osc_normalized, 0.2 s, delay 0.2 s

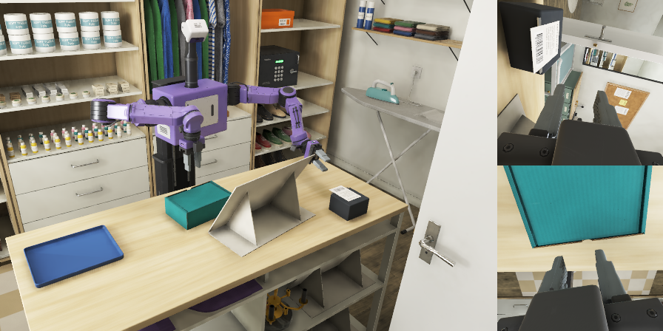R 399 -269 184, 0 0 -100, 0 -100 0, 40. L 727 191 169, 94 -30 -18, 17 -6 98, 40. Base. Camera 1608 -1186 923, -63 64 -44, 70 71 4

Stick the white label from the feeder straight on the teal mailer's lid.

[0.000, 0.000, 0.000, 0.000, 0.000, 0.000, 0.15, 0.000, 0.002, 0.000, 0.004, 0.002, 0.006, 0.14, 0.000, 0.000, 0.000]
